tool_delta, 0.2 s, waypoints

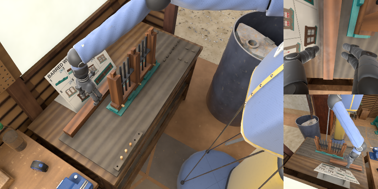R -294 1116 725, 1 100 0, 85 -1 -52, 71, tips 0 -48 176, 15 46 178, -15 46 178. Base. Camera 1239, 0 83 56, 100 0 0

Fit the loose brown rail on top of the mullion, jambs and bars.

R500500545500500501501t500500500i500500500m500501500 B500500500
